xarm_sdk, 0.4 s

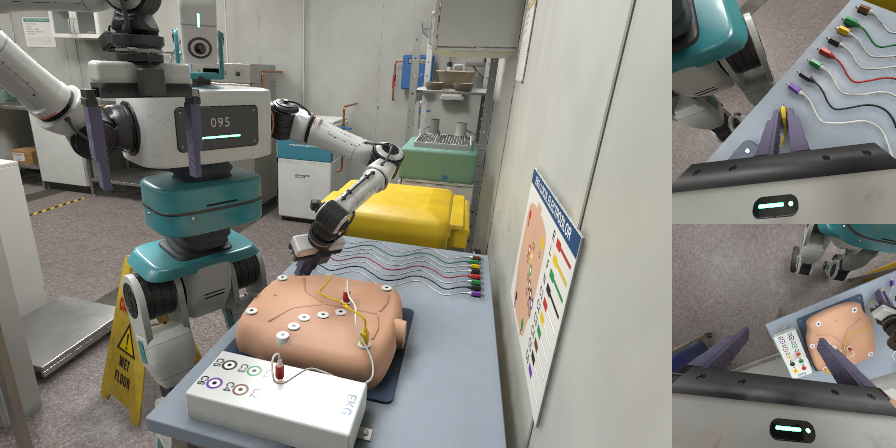R 370 -240 373, 0 0 -100, 0 100 0, 128. L 226 177 17, -58 13 -81, 23 97 0, 14. Base. Camera 1048 -482 538, -68 65 -34, 68 73 3
right.set_servo_cartesian([370.0, -239.7, 372.6, 180.0, 0.0, 179.9])
right.set_gripper_position(850)
left.set_servo_cartesian([226.5, 177.0, 16.8, -180.0, -36.3, 166.9])
left.set_gripper_position(90)
base.move(0.0, 0.0, 0.0)

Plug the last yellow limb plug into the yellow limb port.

right.set_servo_cartesian([369.9, -239.7, 372.8, 180.0, 0.0, 179.9])
left.set_servo_cartesian([227.3, 176.8, 36.9, -179.9, -35.2, 166.8])
left.set_gripper_position(0)
base.move(-0.2, 0.1, 0.0)
